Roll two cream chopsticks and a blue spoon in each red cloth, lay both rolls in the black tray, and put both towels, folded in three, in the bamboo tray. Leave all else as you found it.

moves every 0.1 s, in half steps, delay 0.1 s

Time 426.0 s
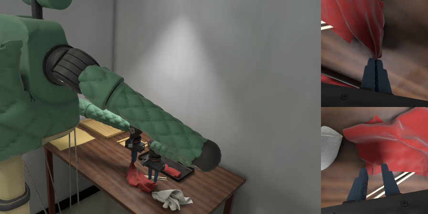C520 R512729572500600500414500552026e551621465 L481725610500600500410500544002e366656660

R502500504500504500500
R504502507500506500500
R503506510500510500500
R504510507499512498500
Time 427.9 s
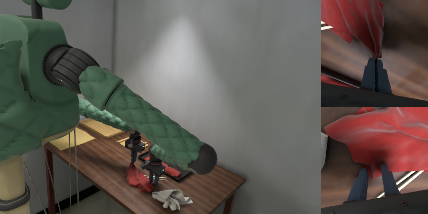C520 R513736575500600500421500562025e549626467 L481725610500600500410500544002e366656660

R495500503499500498497
hold
R496500500500500500497
R496500500
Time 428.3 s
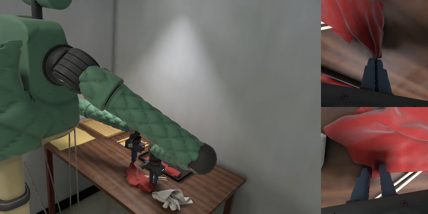C520 R513736575500600500422500562019e549626468 L481725610500600500410500544002e366656660

R496500500500500500497
R495500503
R495500503500500500497
hold
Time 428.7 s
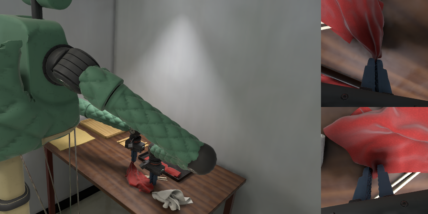C520 R512736575500600500422500562013e549626468 L481724610500600500410500544002e366656660

R497500499500500500497
hold
R497500499500500500497
hold
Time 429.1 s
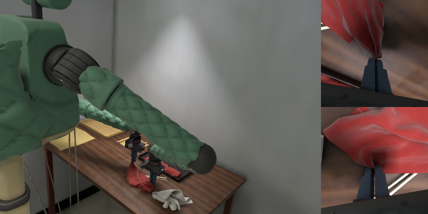C520 R512736576500600500422500562005e549626468 L481725610500600500410500544002e366656660

hold
R498490496e505492506 L495494498500498500500
R500478496500502500500 L490492498500496500500
R502464495500504500507 L487486497500496500500
